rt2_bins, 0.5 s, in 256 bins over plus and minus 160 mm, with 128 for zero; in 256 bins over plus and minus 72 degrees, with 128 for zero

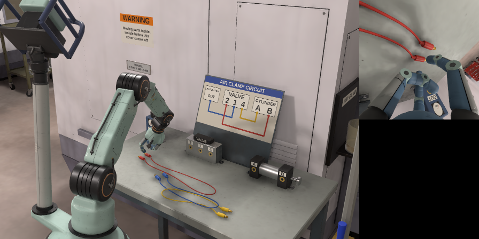R 529 262 38, 5 42 -91, 12 90 42, 37, tips 0 28 99, 23 13 147, -23 13 147. Base. Camera -734 -939 958, 72 57 -40, 62 -78 -1

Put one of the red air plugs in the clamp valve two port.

0 127 128 105 128 128 129 186 128 129 130 128 128 128 128 128 128 128 128 128
